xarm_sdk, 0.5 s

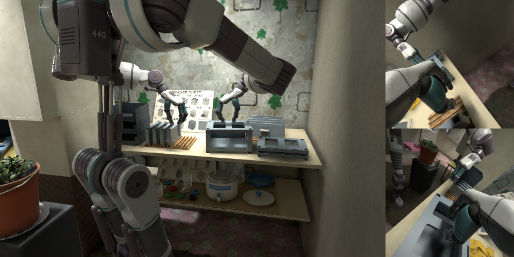R 696 35 918, 0 0 -100, -50 86 0, 37, tips 21 30 153, 30 87 154, 6 88 155. L 510 253 915, 1 -1 -100, -31 95 -2, 27, tips 21 -34 153, 30 -81 154, 6 -82 154. Base. Camera -501 -692 1253, 75 61 -27, 63 -78 -3
right.set_servo_cartesian([695.9, 35.1, 917.5, -179.8, -0.1, -149.8])
right.set_gripper_position(264)
right.move_thumb(20.7, 30.1, 152.5)
right.move_index(30.0, 87.2, 154.4)
right.move_middle(5.7, 87.6, 154.7)
left.set_servo_cartesian([510.2, 252.7, 914.9, -179.1, 0.1, -161.6])
left.set_gripper_position(191)
left.move_thumb(21.2, -34.4, 153.0)
left.move_index(29.7, -81.3, 154.0)
left.move_middle(6.1, -81.8, 154.5)
base.move(0.0, 0.0, 0.0)

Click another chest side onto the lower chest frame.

right.set_servo_cartesian([585.0, 23.4, 927.9, -179.8, -0.3, -175.1])
right.set_gripper_position(266)
right.move_thumb(21.4, 29.2, 153.5)
right.move_index(30.0, 87.9, 154.4)
right.move_middle(5.8, 88.3, 154.6)
left.set_servo_cartesian([580.1, 337.7, 915.3, -179.2, 0.3, -156.3])
left.set_gripper_position(192)
left.move_thumb(21.3, -34.2, 153.0)
left.move_index(29.7, -82.0, 154.1)
left.move_middle(6.2, -82.1, 154.4)
base.move(0.2, 0.0, 0.0)
